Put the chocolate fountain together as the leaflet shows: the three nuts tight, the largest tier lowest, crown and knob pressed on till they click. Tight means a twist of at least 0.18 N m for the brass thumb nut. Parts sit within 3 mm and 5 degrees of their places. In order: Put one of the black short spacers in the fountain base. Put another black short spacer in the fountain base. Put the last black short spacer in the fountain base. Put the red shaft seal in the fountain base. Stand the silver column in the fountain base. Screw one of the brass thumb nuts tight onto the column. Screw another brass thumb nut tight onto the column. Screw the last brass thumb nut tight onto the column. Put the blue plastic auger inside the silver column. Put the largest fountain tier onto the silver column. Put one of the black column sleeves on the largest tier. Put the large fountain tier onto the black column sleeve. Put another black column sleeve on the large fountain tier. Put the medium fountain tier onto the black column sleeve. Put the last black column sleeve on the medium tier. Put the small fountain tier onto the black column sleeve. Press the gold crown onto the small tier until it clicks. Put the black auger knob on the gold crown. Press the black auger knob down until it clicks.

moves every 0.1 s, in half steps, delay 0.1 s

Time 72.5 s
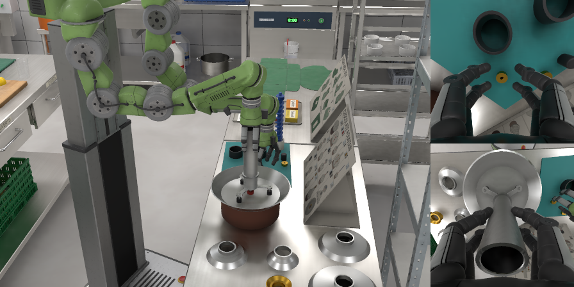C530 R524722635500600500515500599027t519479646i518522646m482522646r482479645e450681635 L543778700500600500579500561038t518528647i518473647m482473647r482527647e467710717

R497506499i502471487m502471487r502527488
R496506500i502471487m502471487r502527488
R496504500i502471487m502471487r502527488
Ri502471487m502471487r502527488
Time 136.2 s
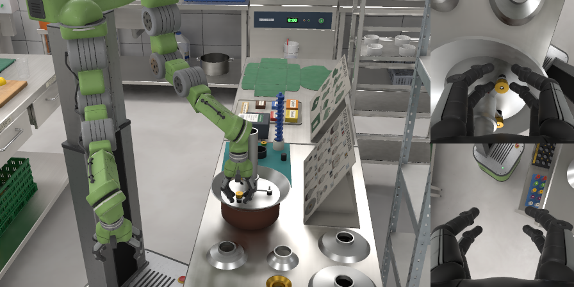C530 R428747535497594534599499511074t518455647i518545647m482545646r482455647e411685589 L514761617500600500400500509027t518522646i518479646m482479646r482521646e473682682

L499498503500512500500t501492500i500508500m500508500r500492500
L495498503498530501500t500491497i500514495m500514495r500486495
L491500504498552501500t500483492i500527486m500528486r500472486
L488500508500566500500t500476485i500536475m500541473r500459473
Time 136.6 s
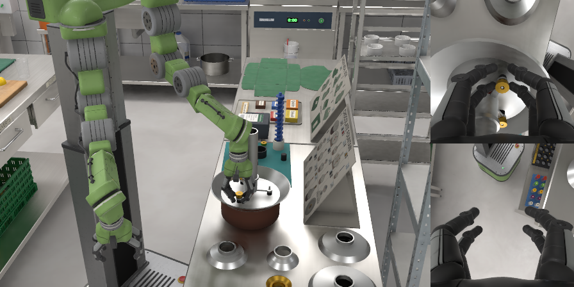C530 R428747535497594534599499511074t518455647i518545647m482545646r482455647e411685589 L513760617500600500403500525006t518512644i518490644m482482647r482518646e472683682

L488498508500576500500t500480488i500528481m500542472r500458473
L489498510500582500500t500485492i500520488m500538477r500463478
L490496511500582500500t500492495i500511494m500529484r500471485
L491496513500582500500t500499499i500502499m500521491r500479492
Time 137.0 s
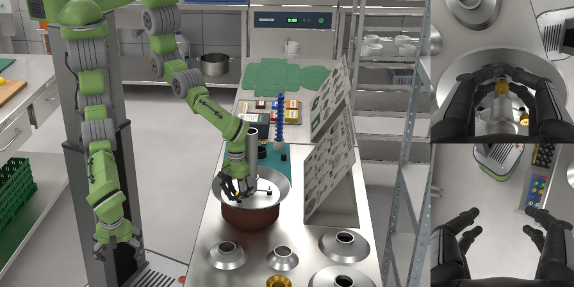C530 R428747535497594534599499511074t518455647i518545647m482545646r482455647e411685589 L511761619500600500433500574000t519508642i518498640m482483646r482517645e471686685

L493498514500580500500t500506501i500493503m500511496r500489496
L496498511500556500500t500511503i500484505m500503499r500498499
L494498505500524500500t500509503i500487505m500505499r500496499
Lt500492497i500510495m500523490r500478491
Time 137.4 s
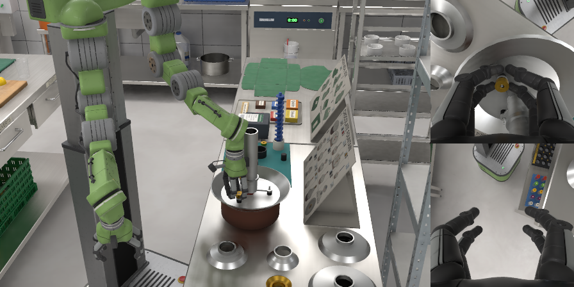C530 R428747535497594534599499511074t518455647i518545647m482545646r482455647e411685589 L511761621500600500474500596012t519516644i518489643m482481646r482518646e470687687

Lt500476488i500531481m500539477r500463478
Lt500474486i500535477m500543472r500458473
Lt500485491i500522485m500539476r500462477
L496496502t500497498i500505497m500524489r500477490
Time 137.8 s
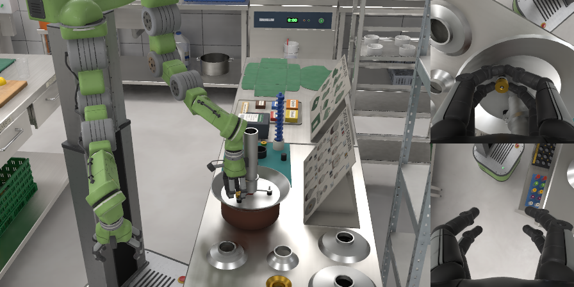C530 R428747535497594534599499511074t518455647i518545647m482545646r482455647e411685589 L510761621500600500475500597000t519508641i518498638m482483646r482517645e470687687

L496494502t500511504i500485506m500503499r500497499
Lt500517505i500477508m500495501r500505501
Lr500506501
Lt500507502m500496501r500505501
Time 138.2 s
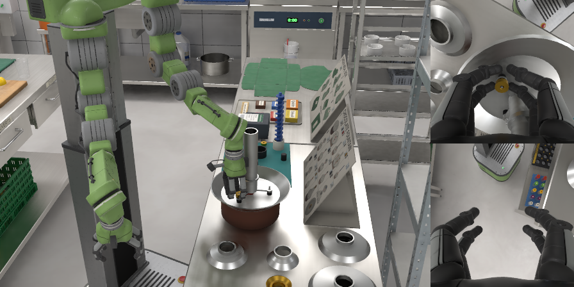C530 R428747535497594534599499511074t518455647i518545647m482545646r482455647e411685589 L510760621500600500475500597022t519521645i518483645m482480646r482520646e469687687

L499498503501494502500i500496501m500498500
L501500502501486502500t500499500r500501500
L504500498500466500500i500501500r500499500
L504500494500440500500t500499500
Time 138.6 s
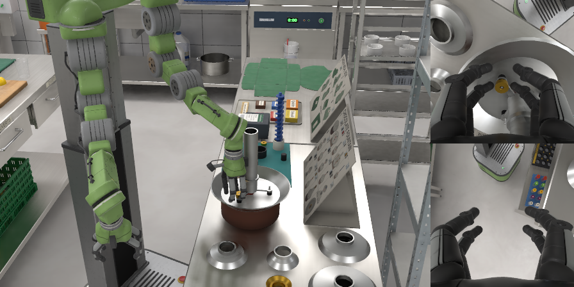C530 R428747535497594534599499511074t518455647i518545647m482545646r482455647e411685589 L510760620499600500467500594032t519524646i518476647m482478647r482523647e470686686

L505500491500422500500t500499500
L507498492499410498500
L511498495499406498500t500499500m500501500
L512498497500408500500i500501500
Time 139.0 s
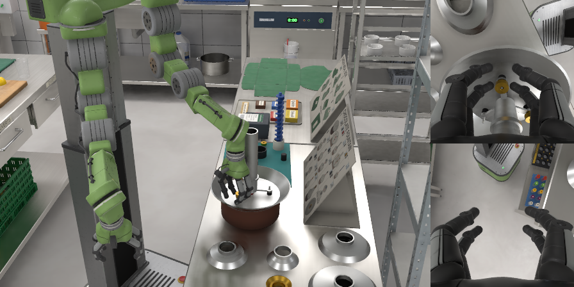C530 R428747535497594534599499511074t518455647i518545647m482545646r482455647e411685589 L511760618500600500419500558030t519523646i518477646m482477647r482522647e472683683

L511500499500424500500
L507500501500448500500
L503500501500470500500
L501498502
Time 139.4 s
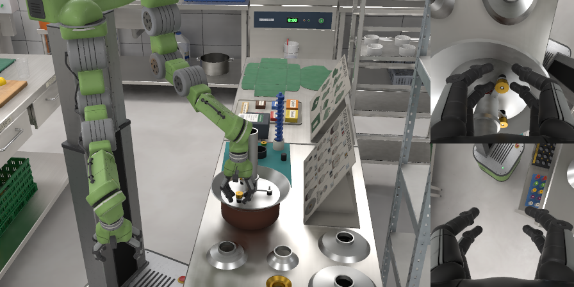C530 R428747535497594534599499511074t518455647i518545647m482545646r482455647e411685589 L514761617499600500401499512029t519522646i518478646m482478646r482522647e474681681

L499498503499498498500
hold
L497498503500500500500
L499498503
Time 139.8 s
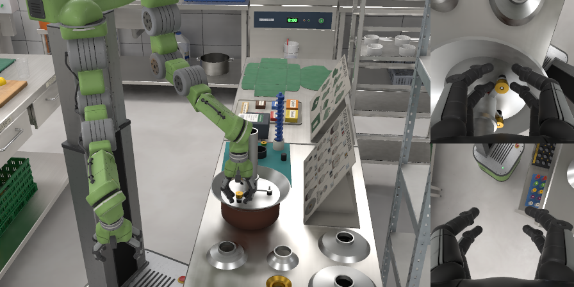C530 R428747535497594534599499511074t518455647i518545647m482545646r482455647e411685589 L514761617500600500400500509029t519522646i518478646m482478646r482522647e473681681

hold
L499498503500504500500t500495500i500505500m500505500r500494500
L497498503500510500500t500490500i500511500m500510500r500489500
L495498504500526500500t500496499i500506498m500506498r500493498
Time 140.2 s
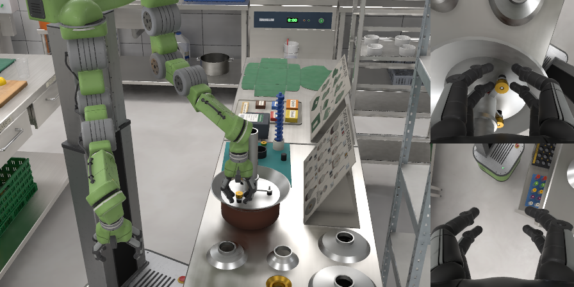C530 R428747535497594534599499511074t518455647i518545647m482545646r482455647e411685589 L514760617500600500401500511024t519520646i518480647m482480647r482520647e473681681

L492498506500546500500t500489495i500518492m500520491r500480491
L490500507498564501500t500481489i500530482m500535480r500465479
L490498507498574501500t500475485i500535476m500544471r500457471
L488498508500580500500t500484491i500522486m500540476r500461476
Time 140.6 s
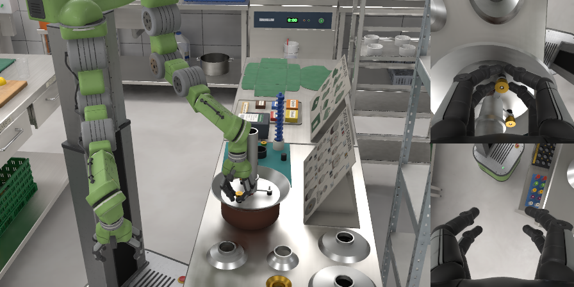C530 R428747535497594534599499511074t518455647i518545647m482545646r482455647e411685589 L512761618500600500412500548000t519508642i518498639m482482646r482517646e472683683

L489498510500582500500t500491495i500512493m500531483r500469483
L491496513500582500500t500498499i500503499m500522490r500477490
L493498514500580500500t500505501i500494503m500513495r500487495
L497498512500562500500t500511503i500485506m500504499r500496499
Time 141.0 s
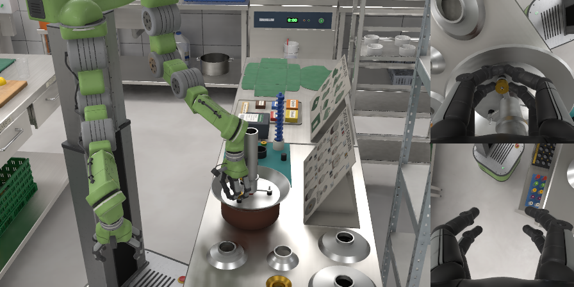C530 R428748535497594534599499511074t518455647i518545647m482545646r482455647e411685589 L510761620500600500455500589000t519509642i518497640m482482646r482517646e470686685

L502498510500530500500t500511503i500485505m500503499r500497499
Lt500496498i500505497m500519492r500480492
L503500503500502500500t500479490i500528484m500536481r500464481
Lt500473485i500536476m500543473r500457472
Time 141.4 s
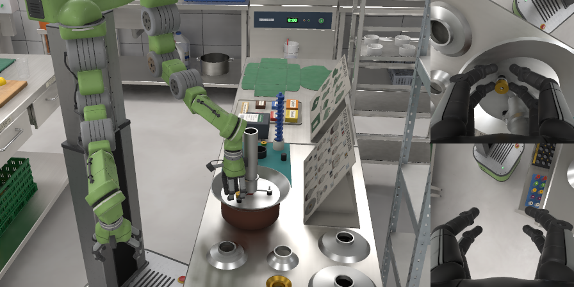C530 R428747535497594534599499511074t518455647i518545647m482545646r482455647e411685589 L510761621499600500475500597007t519514643i518491642m482482646r482518646e470686686

Lt500482490i500524484
Lt500487492i500518488m500538477r500461476
L502496504t500498499i500503498m500523489r500475488
L503494503t500513504i500484506m500502499r500497498
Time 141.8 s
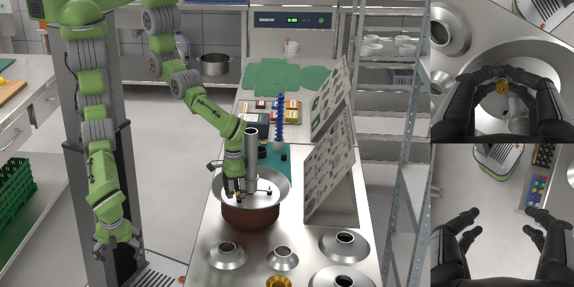C530 R428747535497594534599499511074t518455647i518545647m482545646r482455647e411685589 L510761621500600500476500597000t519509641i518498639m482483645r482517646e470686686

Lt500519506i500475508m500493501r500506501
Lt500516505m500492501r500507501
Lt500507502i500488503m500493501r500507501
L497496503m500497501r500503500
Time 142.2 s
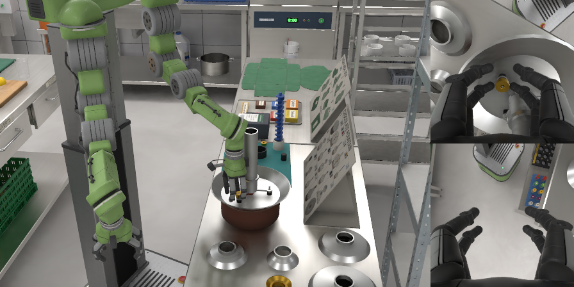C530 R428747535497594534599499511074t518455647i518545647m482545646r482455647e411685589 L510760621500600500475500597035t519526646i518475646m482476646r482524647e470686686

L497492503t500499500
L499488503m500501500r500499500
L499484503i500501500
L499484503
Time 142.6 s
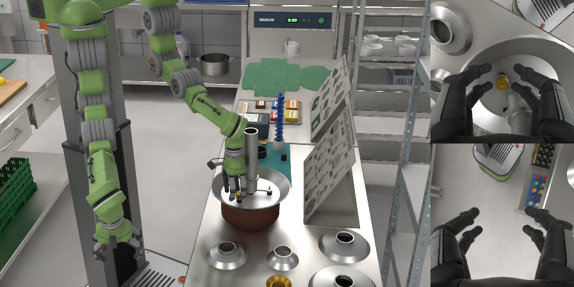C530 R428747535497594534599499511074t518455647i518545647m482545646r482455647e411685589 L510758621500600500475500597035t519525646i518475646m482476647r482524647e470685686

L499484503t500499500
L499486503
hold
hold
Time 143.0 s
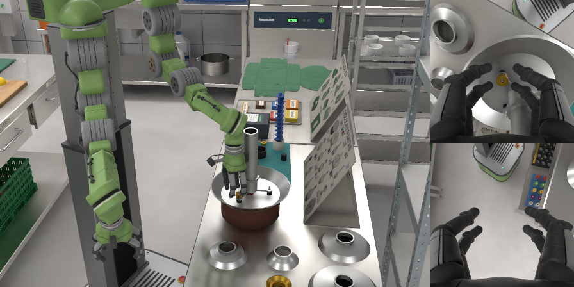C530 R428747535497594534599499511074t518455647i518545647m482545646r482455647e411685589 L510755621500600500475500597033t519524646i518475646m482476647r482524647e470684686

hold
L500500500500486500500t500498500i500502500m500502500r500498500
L501502497500468500500t500497499i500504499m500505499r500495499
L503504497499446498500t500491497i500513496m500514495r500486495
L506506493499428498500t500499500i500502500m500503499r500497499
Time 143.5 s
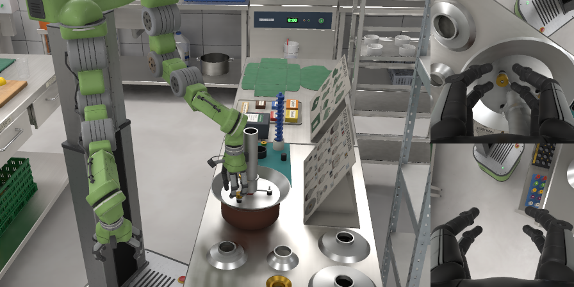C530 R428747535497594534599499511074t518455647i518545647m482545646r482455647e411685589 L510756620500600500459500591028t519522646i518478646m482479646r482521646e470683685

Re501498497 L506508493500420500500t500494499i500509498m500509498r500491498e509506487
L508510494498416501500t500504502i500494503m500493503r500507503
L510510498498418501500i500495502
L510512498500424500500m500491502r500508502
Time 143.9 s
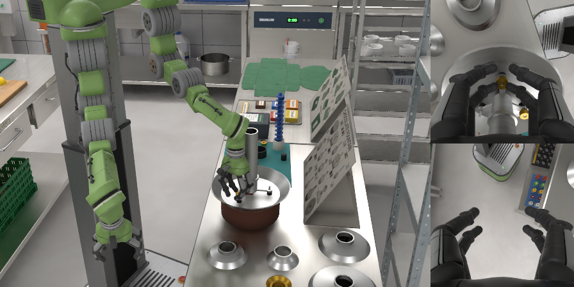C530 R428747535497594534599499511074t518455647i518545647m482545646r482455647e411685589 L512758618500600500414500551021t519519646i518482646m482483645r482516645e472683683

L508512498499436498500m500496500r500506501
L506506499499452498500m500499500r500502500
L502504504500474500500
Lr500499500
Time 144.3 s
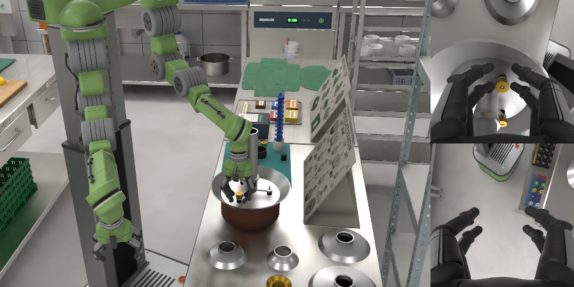C530 R428748535497594534599499511074t518455647i518545647m482545646r482455647e411685589 L514760617500600500401500510027t519522647i518478647m482478646r482523647e473682681

L499500503
L499498503497500499500
L499498503
L499500503500500500500
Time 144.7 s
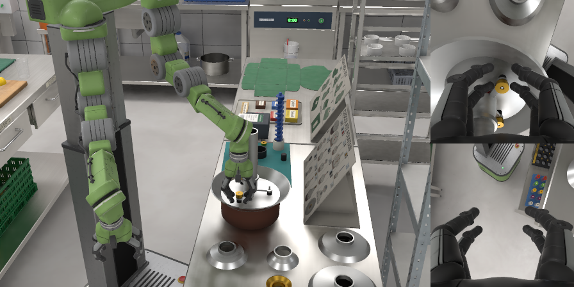C530 R428747535497594534599499511074t518455647i518545647m482545646r482455647e411685589 L514760617500600500400500509028t519522647i518478647m482478647r482522646e473682682

hold
L499498503
Lt500497500i500503500m500503500r500497500
L497498503500506500500t500491500i500505500m500508500r500492500
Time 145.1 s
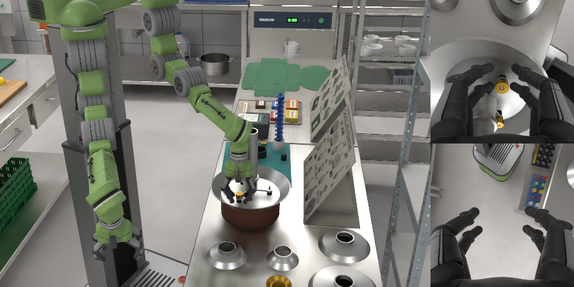C530 R428747535497594534599499511074t518455647i518545647m482545646r482455647e411685589 L514761617500600500400500509027t519522647i518478647m482478647r482522646e473682682

L497498503500518500500t500495500i500505500m500510500r500490500
L494498505500538500500t500495500i500505500m500505500r500499500
L491498504500556500500t500496500i500505500m500499499r500501499
L490500507500568500500t500499499i500502499m500505498r500495498
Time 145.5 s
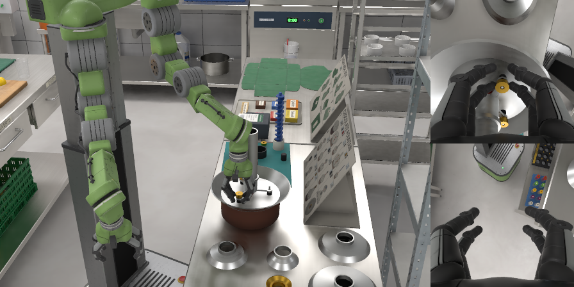C530 R428747535497594534599499511074t518455647i518545647m482545646r482455647e411685589 L513760618500600500404500529014t519515647i518484647m482481648r482520648e473683682

L489500510500576500500t500493496i500511495m500516494r500483494
L489498510498582501500t500485492i500523488m500529487r500470487
L490498511500584500500t500476487i500533479m500540476r500459476
L493498514500580500500t500478486i500531478m500545470r500455470
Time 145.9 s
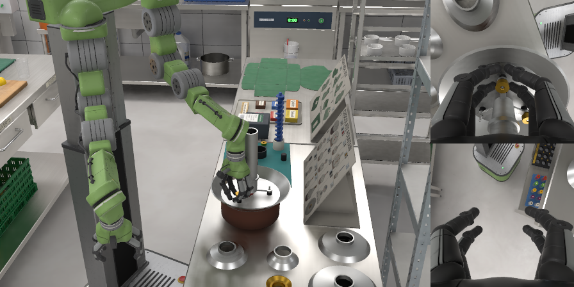C530 R428747535497594534599499511074t518455647i518545647m482545646r482455647e411685589 L511760619500600500437500577000t519506643i518496642m482484647r482518647e470686685

L495498513500572500500t500484491i500522486m500538478r500461478
L498498510500546500500t500491495i500513492m500530485r500469485
Lt500498499i500504498m500521492r500479492
L491498500500504500500t500505501i500494502m500511496r500490497
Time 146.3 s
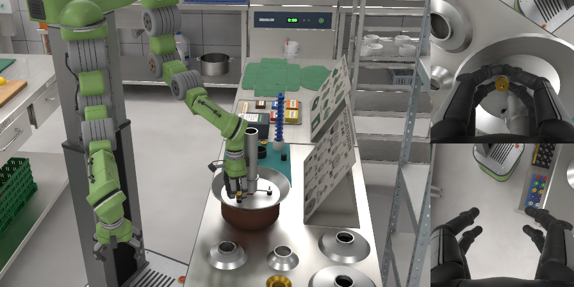C530 R428747535497594534599499511074t518455647i518545647m482545646r482455647e411685589 L511760621500600500473500596000t519506643i518496642m482484646r482516646e470687686

Lt500508502i500490503m500507498r500494498
hold
L491500500t500506501i500493502m500505498r500495498
L488498499t500508501i500492502m500499499r500500499
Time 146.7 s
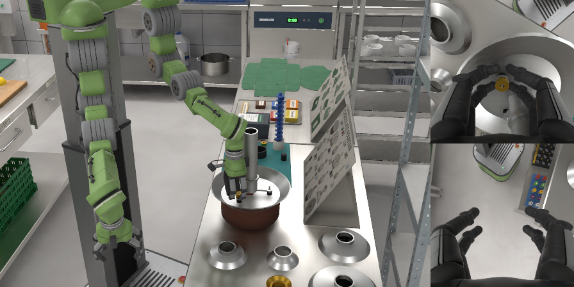C530 R428747535497594534599499511074t518455647i518545647m482545646r482455647e411685589 L511760621501600500475500597011t519514645i518487644m482482647r482518647e470687686

L488498499t500510502i500489502m500495500r500505500
L491498500m500495500r500505500
Lm500495500r500504500
L499498503m500497500
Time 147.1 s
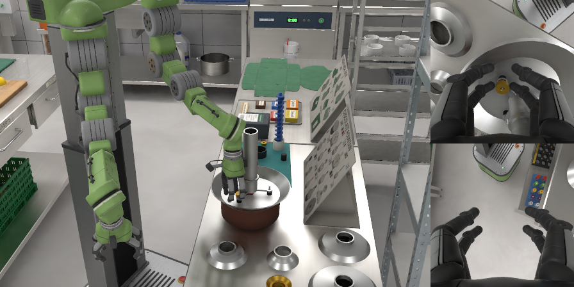C530 R428747535497594534599499511074t518455647i518545647m482545646r482455647e411685589 L509760620500600500475500597031t519524647i518477646m482478647r482523647e469687686

L502494504r500501500
L502492504i500501500
L499488503
L497482503
